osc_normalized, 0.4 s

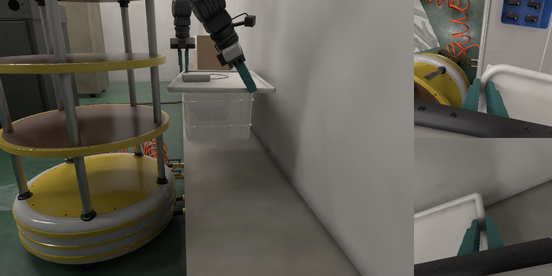R 538 238 315, 26 47 -85, 61 -76 -23, 14. L 32 468 312, 0 1 -100, 78 63 0, 14. Camera 977 -490 450, -61 72 -33, 77 64 -1

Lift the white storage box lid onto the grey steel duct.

[0.327, -0.507, -0.016, 0.001, -0.001, -0.068, 1.00, 0.394, -0.373, -0.014, -0.003, -0.001, -0.073, 0.99]
